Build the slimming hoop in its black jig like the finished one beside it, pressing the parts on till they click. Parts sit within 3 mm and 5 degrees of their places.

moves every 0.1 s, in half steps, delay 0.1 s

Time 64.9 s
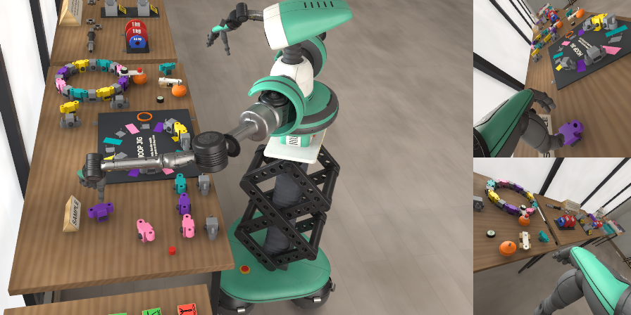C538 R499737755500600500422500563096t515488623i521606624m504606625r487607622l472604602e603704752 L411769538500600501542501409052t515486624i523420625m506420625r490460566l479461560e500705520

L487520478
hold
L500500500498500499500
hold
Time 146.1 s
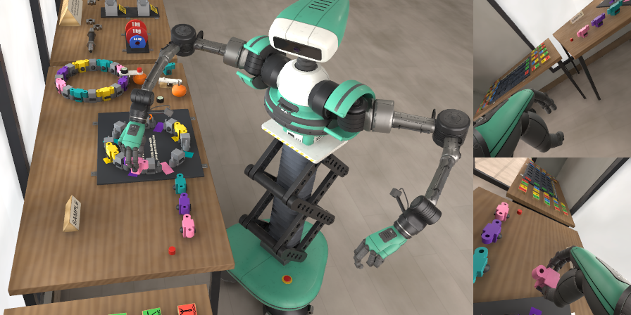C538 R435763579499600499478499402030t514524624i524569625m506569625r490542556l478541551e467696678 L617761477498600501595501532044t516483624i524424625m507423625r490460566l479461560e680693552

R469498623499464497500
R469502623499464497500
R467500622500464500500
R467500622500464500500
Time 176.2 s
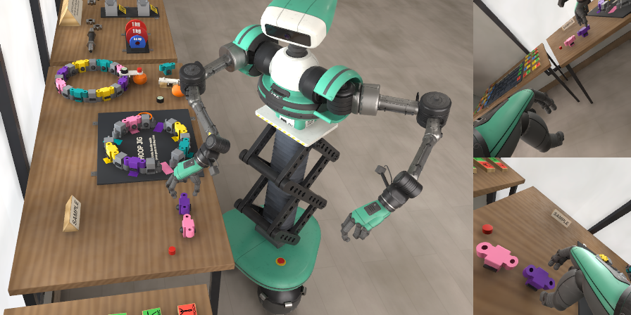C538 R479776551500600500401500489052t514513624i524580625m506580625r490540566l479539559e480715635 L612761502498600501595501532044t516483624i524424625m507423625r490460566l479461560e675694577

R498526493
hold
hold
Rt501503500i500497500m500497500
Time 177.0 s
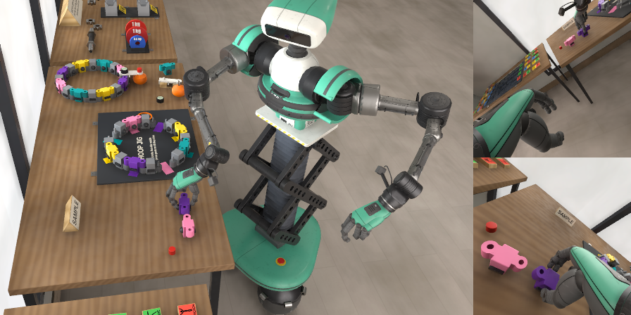C538 R479782548499600500401499489037t515520625i524572626m506572625r490540566l479539559e483718633 L612761501498600501595501532044t516483624i524424625m507423625r490460566l479461560e675694577

Rt501504499i499498499m500499499
Rt502514496i498496498m500497497r500500498l500501498
Rt502524493i498492497m499493496r500500497l501500497
Rt502523493i499489497m499491496l501501497
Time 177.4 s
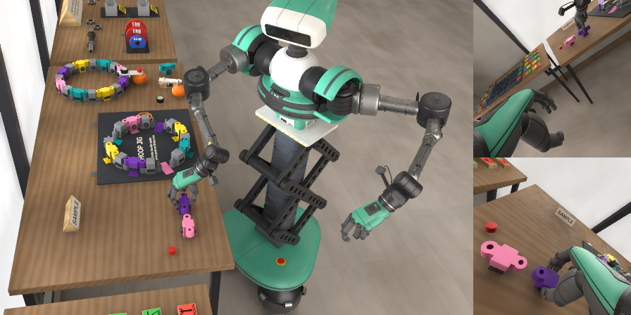C538 R479782548499600500401499489032t515522625i524569626m507569625r490540565l479539559e483718633 L612761501498600501595501532044t516483624i524424625m507423625r490460566l479461560e675694577

Rt502523493i499486496m499488496r500500497l501501498
Rr500500497l500500498
Rr500500497l500500498
Rr500500497l500500498
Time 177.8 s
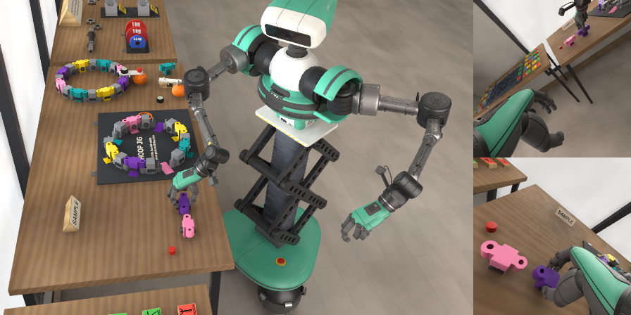C538 R479782548499600500401499489030t515523624i524569625m506569625r490540562l479540555e483718633 L612761501498600501595501532044t516483624i524424625m507423625r490460566l479461560e675694577

R499494502
R499474502r500501497l500501498
R499450504500498500500e487470506
R493424523500494500500e466456525
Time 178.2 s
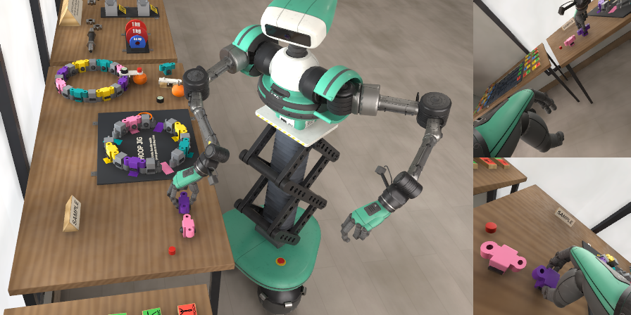C538 R479780548499600500401499489030t515523624i524569625m506569625r490541558l479540553e482717633 L612761501498600501595501532044t516483624i524424625m507423625r490460566l479461560e675694577

R487412549500486500500r499501499l500501499e445454553
R477434581500476500500e426464589
R468466608501468498500e421478619
R465488622501464498500r500501499e430486640
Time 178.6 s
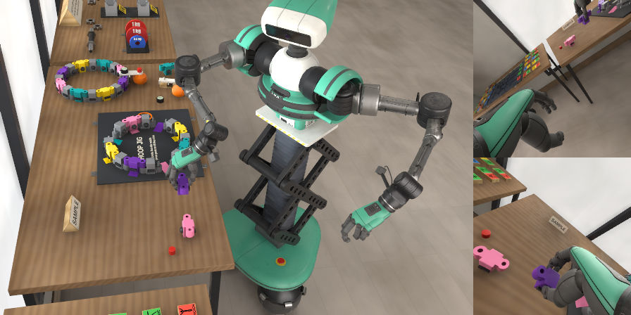C538 R476765557499600499402499479030t515523624i524569625m506569625r490542557l478542551e472708644 L612761501498600501595501532044t516483624i524424625m507423625r490460566l479461560e675694577

R464496625501464498500e445490650
R466500626500464500500e462490657
R468504625501462498500e481494664
R465498622501462498500e501490666
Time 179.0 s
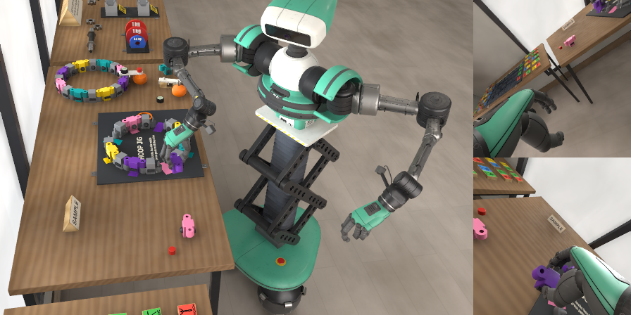C538 R469764583499600499411499454030t515523624i524569625m506569625r490542556l478542551e460706675 L612761502498600501595501532044t516483624i524424625m507423625r490460566l479461560e675694577

R465498622500464500500
R467500622500464500500
R466500620501464498500
R466500620499464497500
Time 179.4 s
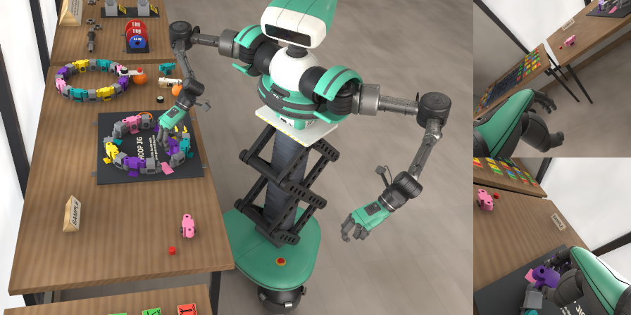C538 R461764609499600499427498432030t515523624i524569625m506569625r490542556l478542551e463704711 L612761501498600501595501532044t516483624i524424625m507423625r490460566l479461560e675694577

R463498621498462499500
R463498621500462500500
R463498621500464500500
R463500621500464500500e593500569
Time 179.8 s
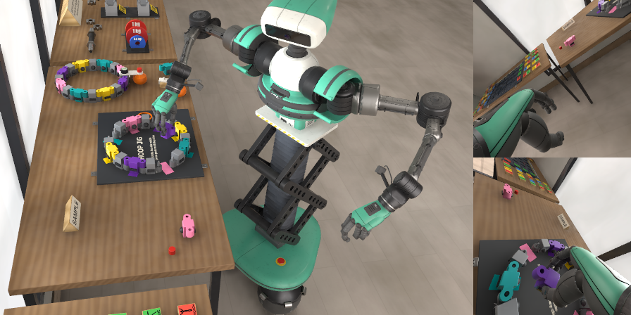C538 R454764635500600498448499415030t515523624i524569625m506569625r490542556l478542551e483704739 L612761502498600501595501532044t516483624i524424625m507423625r490460566l479461560e675694577

R461502620500462500500e584506554
R465508615498462499500e564510534 L500500500
R470520604498466499500e545508522
R479536569500478500500e519510507
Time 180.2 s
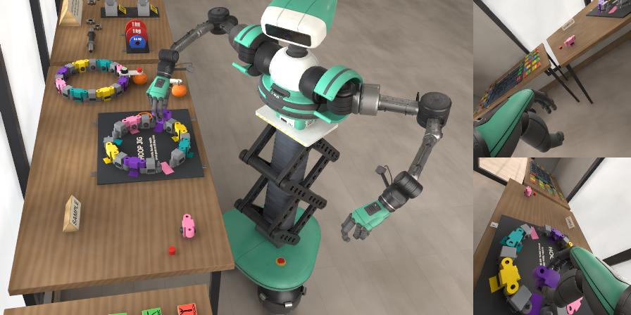C538 R446764660500600498472498404030t515523624i524569625m506569625r490542556l478542551e501704751 L612761502498600501595501532044t516483624i524424625m507423625r490460566l479461560e675694577

R489544534502488501500e500502500
R496534511e493498497
Re496500499
R500500500500500500500
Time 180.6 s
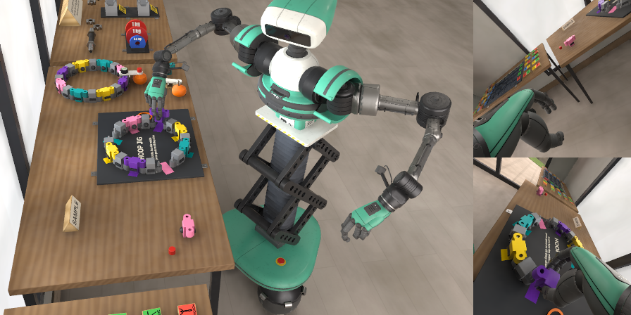C538 R443772670501600498482498402030t515523624i524569625m506569625r490542556l478542551e503705752 L612761501498600501595501532044t516483624i524424625m507423625r490460566l479461560e675694577

hold
hold
hold
hold
R501502498504500501500
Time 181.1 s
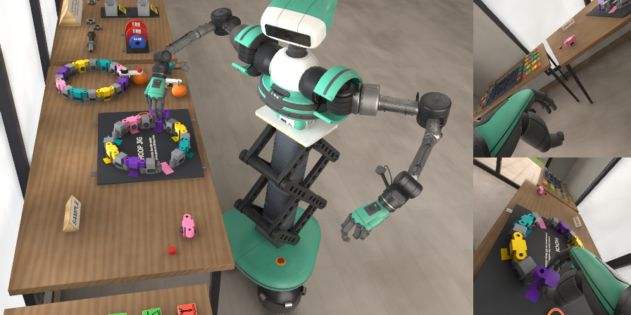C538 R443772670501600498482498402030t515523624i524569625m506569625r490542556l478542551e503705752 L612761502498600501595501532044t516483624i524424625m507423625r490460566l479461560e675694577

R501506496505500504500
R501510498
R500514500
R500520500
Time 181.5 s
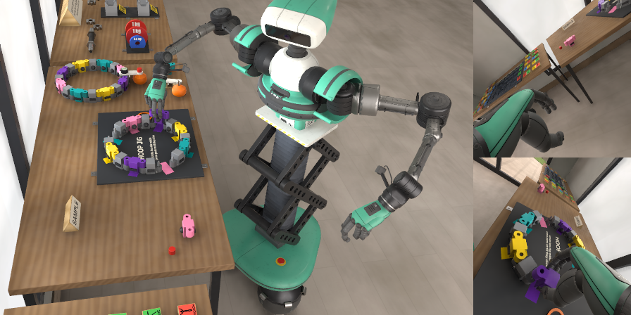C538 R443773670499600500482500402030t515523624i524569625m506569625r490542556l478542551e502705752 L612761501498600501595501532044t516483624i524424625m507423625r490460566l479461560e675694577

R500520500
R500512500
R500504500
hold
